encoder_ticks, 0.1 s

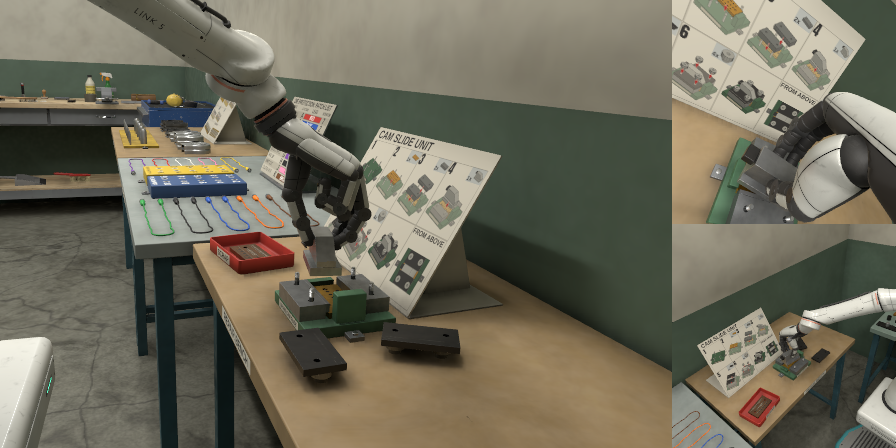R joints -26 2 114 -45 42 46, 588 196 127, -1 0 -100, 99 -13 -1, 23, tips 22 45 176, 33 89 178, 8 89 177, -14 60 80, -31 60 73. Torso joints 457. Base. Camera 316 -655 389, 32 91 -26, 95 -32 4
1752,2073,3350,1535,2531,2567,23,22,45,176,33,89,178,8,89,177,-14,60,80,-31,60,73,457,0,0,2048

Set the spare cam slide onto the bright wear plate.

1804,2062,3366,1649,2446,2408,8,26,88,158,30,64,168,8,68,167,-14,62,79,-31,59,73,458,0,0,2048
